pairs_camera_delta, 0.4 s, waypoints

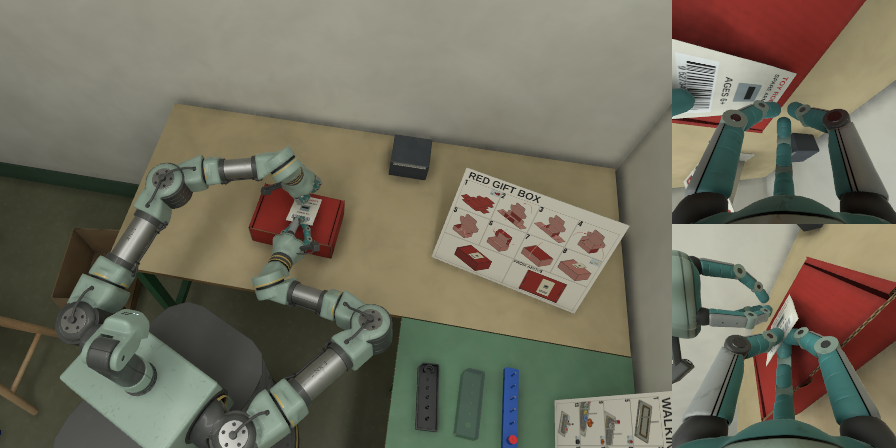R -98 -3 1465, 28 -64 72, -8 73 68, 0, tips 0 -8 146, 5 4 146, -6 4 146. L -81 -94 1504, 21 22 95, -72 -62 30, 10, tips 0 13 147, 11 -7 147, -11 -6 147. Base. Camera 2163, 0 -48 -88

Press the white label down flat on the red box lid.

R: position x=-1 y=+0 z=-1 grip=+1 thumb thumb_x=+0 thumb_y=+10 thumb_z=-5 index index_x=-12 index_y=-7 index_z=-8 middle middle_x=+14 middle_y=-8 middle_z=-9 | L: position x=+0 y=+12 z=+23 grip=-1 thumb thumb_x=+0 thumb_y=-1 thumb_z=+0 index index_x=+0 index_y=-1 index_z=+0 middle middle_x=+0 middle_y=+0 middle_z=+0 | base forward=+0 left=+0 turn_left=+0.0
